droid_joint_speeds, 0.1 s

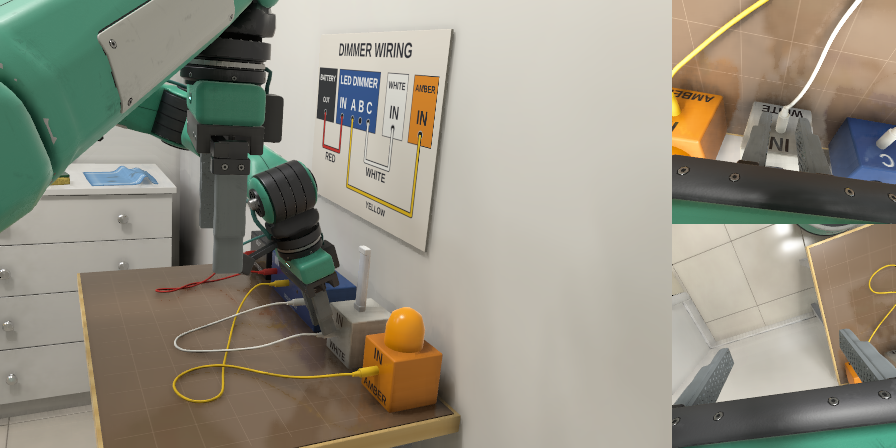R joints 60 63 -41 125 -88 115 -124, 450 -337 288, 0 0 -100, 0 100 0, 110. L joints 75 11 -94 85 -125 80 -93, 639 -33 64, 34 4 -94, -14 99 0, 25. Torso joints 665. Base. Camera 396 -806 424, 30 92 -25, 95 -29 8

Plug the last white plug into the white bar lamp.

[0.00, -0.01, 0.00, 0.00, 0.00, 0.00, 0.00, 0.00, 0.14, 0.16, 0.02, 0.68, -0.08, 0.37, 0.53, 0.77, 0.000, 0.000, 0.000, 0.00]
